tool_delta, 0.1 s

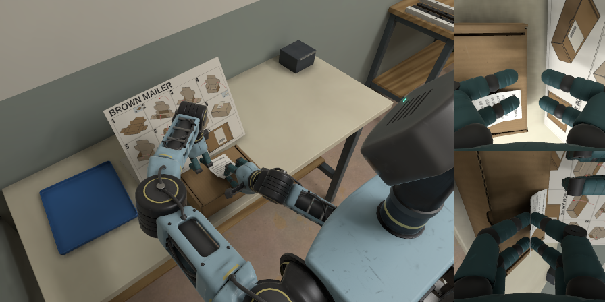R 4 806 612, -46 60 65, -35 -80 49, 0, tips 19 -4 130, 19 8 130, -19 7 130, -19 -5 130. L -119 812 665, -9 99 13, -57 -15 81, 23, tips 19 20 109, 19 -19 109, -19 -19 109, -19 19 109. Base. Camera 1720, -1 75 66, 100 2 0

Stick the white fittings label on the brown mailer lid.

R500500500500500500501t500508496i500485492m500484491r500514493 L494500501500500500500t500499500i500500500m500500500r500500501 B500500500
